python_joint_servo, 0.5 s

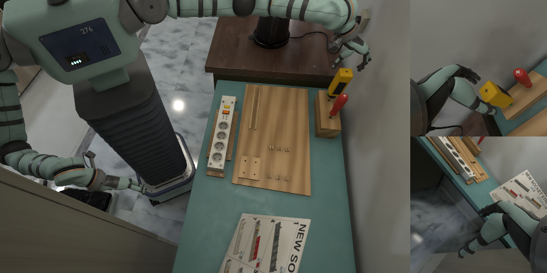R joints 34 29 -38 101 75 -82 12, 439 -50 109, 0 0 -100, 47 88 0, 81, tips 13 -10 103, 18 89 104, 3 90 105. L joints 21 79 -2 51 77 -75 48, 394 780 247, 0 0 -100, -55 -83 0, 66, tips 13 2 105, 18 -77 106, 3 -77 106. Torso joints 370. Base. Camera 769 163 819, -50 12 -86, 38 92 -9
right.servo_j([0.597, 0.499, -0.664, 1.768, 1.304, -1.430, 0.214])
right.gripper.move(0.081)
right.move_thumb(0.013, -0.010, 0.103)
right.move_index(0.018, 0.089, 0.104)
right.move_middle(0.003, 0.090, 0.105)
left.servo_j([0.366, 1.381, -0.038, 0.886, 1.336, -1.301, 0.841])
left.gripper.move(0.066)
left.move_thumb(0.013, 0.002, 0.105)
left.move_index(0.018, -0.077, 0.106)
left.move_middle(0.003, -0.077, 0.106)
torso.move(0.370)
base.move(0.000, 0.000, 0.000)

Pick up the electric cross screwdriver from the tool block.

left.servo_j([0.393, 1.340, -0.059, 0.834, 1.301, -1.250, 0.794])
left.gripper.move(0.023)
left.move_thumb(0.014, -0.031, 0.102)
left.move_index(0.017, -0.057, 0.105)
left.move_middle(0.003, -0.066, 0.104)
